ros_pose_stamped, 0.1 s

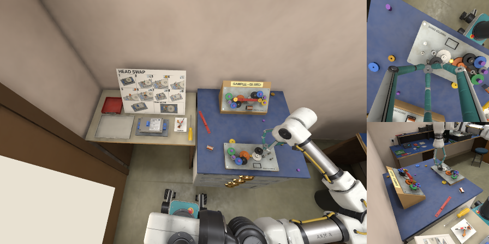R 464 -408 83, 0 0 -100, -1 100 0, 21, tips 0 -16 199, 15 9 199, -15 9 199. Base. Camera 110 -1 907, 47 7 -88, 13 -99 -1
pose: {position: {x: 0.4639, y: -0.4083, z: 0.0833}, orientation: {x: -0.006, y: 1.000, z: 0.002, w: 0.002}}
gripper: {position: 0.0211}
thumb: {thumb_x: 0.0000, thumb_y: -0.0163, thumb_z: 0.1990}
index: {index_x: 0.0146, index_y: 0.0090, index_z: 0.1994}
middle: {middle_x: -0.0152, middle_y: 0.0086, middle_z: 0.1991}
base: {forward: 0.0000, left: 0.0000, turn_left: 0.000}

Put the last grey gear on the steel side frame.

pose: {position: {x: 0.4392, y: -0.4414, z: 0.0758}, orientation: {x: -0.040, y: 0.999, z: 0.002, w: -0.003}}
gripper: {position: 0.0065}
thumb: {thumb_x: 0.0000, thumb_y: -0.0056, thumb_z: 0.1960}
index: {index_x: 0.0008, index_y: 0.0002, index_z: 0.1940}
middle: {middle_x: -0.0009, middle_y: 0.0005, middle_z: 0.1939}
base: {forward: -0.0001, left: 0.0000, turn_left: 0.000}
